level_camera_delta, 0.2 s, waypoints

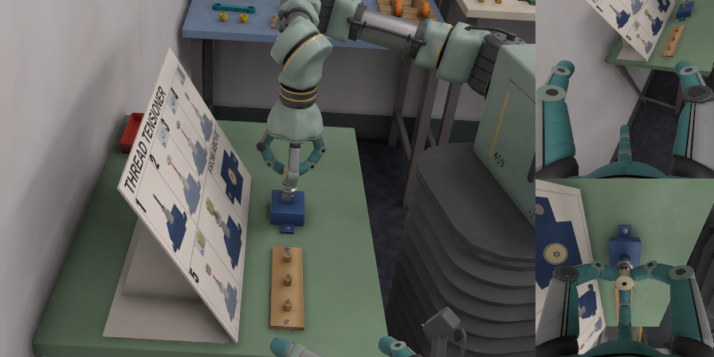R 75 659 971, 0 100 0, 86 0 -50, 19, tips 0 -18 131, 15 8 132, -15 9 131. L 94 535 423, -58 44 68, 75 -4 66, 142, tips 0 82 147, 71 -41 147, -71 -41 147. Base. Camera 742, 3 56 82, 100 -5 0

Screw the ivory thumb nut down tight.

R500499500500571500485t500508494i488494492m511491491 L500500500500500500500 B500500500
